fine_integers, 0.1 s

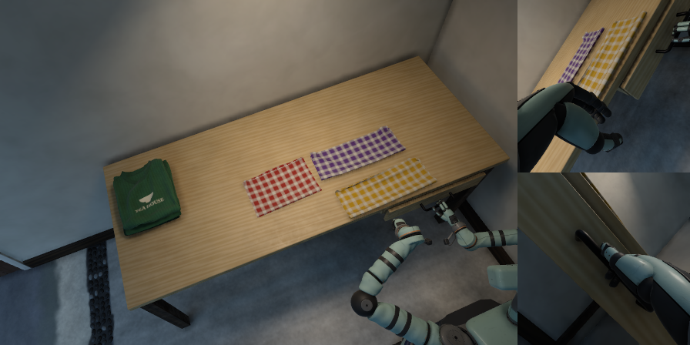R 664 -188 669, 76 -1 -65, 65 -1 76, 0, tips 53 80 67, 19 70 89, 4 71 93. L 578 153 913, -5 2 -100, -94 33 6, 26, tips 13 -20 105, 17 -59 105, 3 -59 105. Base. Camera 223 761 2394, 50 -11 -86, -36 -93 -9
66358,-18828,66868,17200,17030,7781,0,5334,8028,6652,1918,7021,8853,435,7052,9302,57761,15282,91321,17922,-25409,-786,2632,1272,-2001,10452,1732,-5895,10543,318,-5891,10536,0,0,0

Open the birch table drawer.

65605,-18863,66915,17063,16933,7896,0,5359,7923,6761,1934,6240,8569,423,7129,9370,57707,15270,91349,17930,-25420,-780,2629,1273,-1943,10505,1737,-5934,10489,315,-5885,10539,15,0,2
